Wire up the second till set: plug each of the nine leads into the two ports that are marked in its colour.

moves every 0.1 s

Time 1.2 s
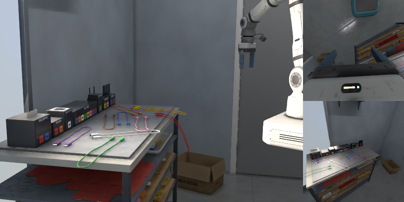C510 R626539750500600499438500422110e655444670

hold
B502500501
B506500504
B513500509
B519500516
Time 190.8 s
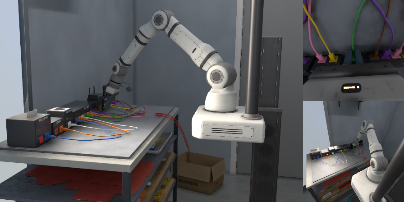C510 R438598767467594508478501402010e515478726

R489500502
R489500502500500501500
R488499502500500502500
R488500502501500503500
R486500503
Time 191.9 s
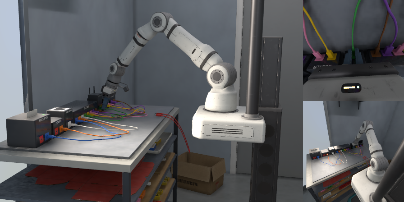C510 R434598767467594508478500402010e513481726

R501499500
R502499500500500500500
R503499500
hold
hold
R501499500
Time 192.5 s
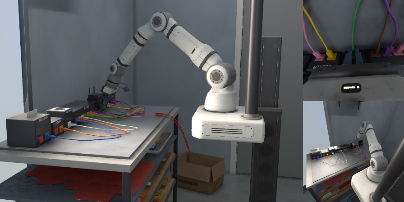C510 R434598767466594508478500402010e513480726

R500499500500500499510
R500499500500500499507
hold
hold
hold
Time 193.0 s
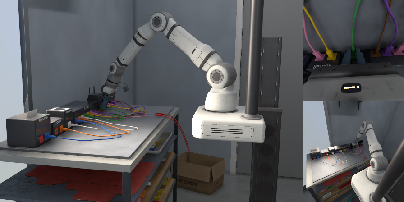C510 R434598767467594508478500402017e513480726

hold
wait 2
R501494500
R502486500
R504472499
R507462498
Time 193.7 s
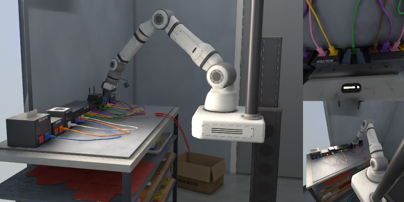C510 R435590767467594508478500402017e515477725

R515456496
R525459493500499500506
R539475489500498500500
R549493486500497500500
R555504484500497500500
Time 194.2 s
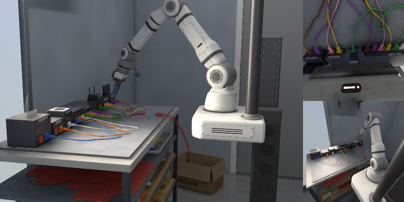C510 R452578762467594507481501402023e529463719

R555506484500497500500
R556505484
R556506484500498499500
R556506484500497499500
R555506484500497500500
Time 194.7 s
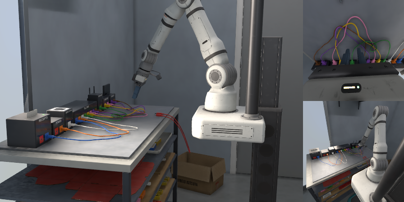C510 R480581754466594506485501401023e544453714

R555506484500497500500
R556506484
R555508484500497499500
R552512485
R538519489500498499500
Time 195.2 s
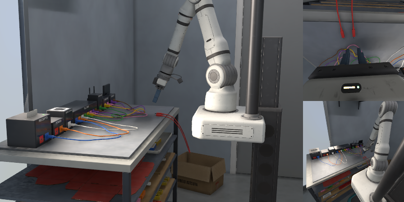C510 R507585746466594505489501401023e556448710

R523524494
R509521497
R503514499500499500500
R501507499
R500504500
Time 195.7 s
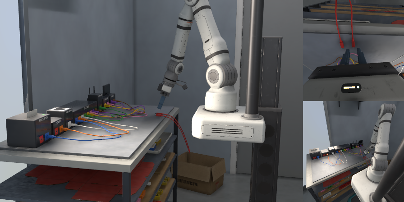C510 R511592745466594504490501400023e553450716

hold
hold
hold
R500505500500501500500
R499511500
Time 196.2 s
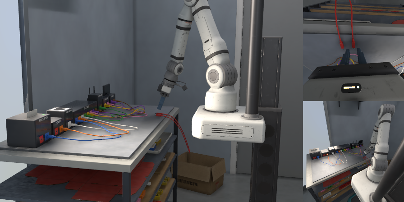C510 R511594745466594504490501401023e553451717

R499520500499502500500
R499524501
R500521501500501500500
R501514500
R501506499
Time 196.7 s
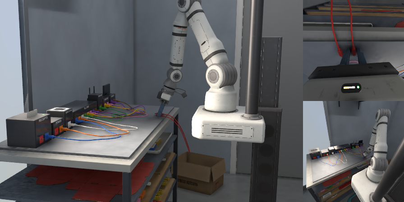C510 R511602745466594504488500401023e545457725

hold
R500502500500500499477
hold
hold
hold
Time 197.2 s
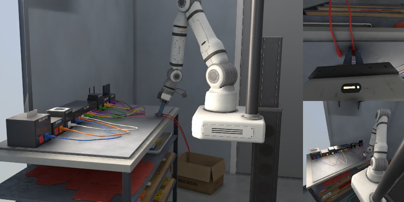C510 R511602744466594504488500401010e545457725

hold
hold
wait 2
R500495504
R500487504
R500475502
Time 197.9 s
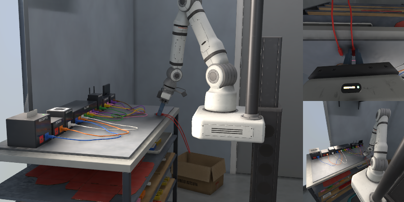C510 R511601745466594504488500401010e547456723

R500466499500500501500
R499461499
R497459498
R495459497
R484468488500501499500
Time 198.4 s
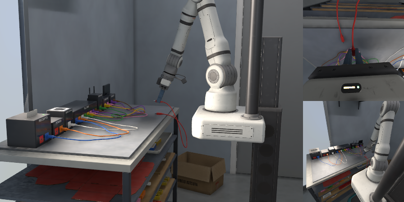C510 R509582744465594504488500401010e560446707

R469481478
R455493469499501499500
R450500466499501499500
R450502466499502500500
R450502465499502500500
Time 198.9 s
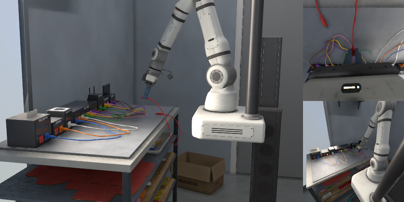C510 R489578731468595505486501401010e554446700

R452502463
R453502461499501499500
R455502459
R457501457499502499500
R460501455
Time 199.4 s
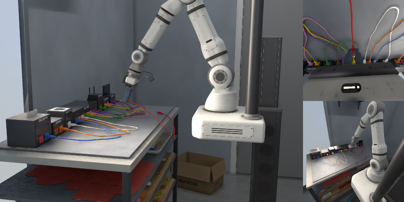C510 R466579711469595505484501401010e541450694

R462500453
R465500451500501500500
R468499450499502500500
R471498448499502499500
R472498447
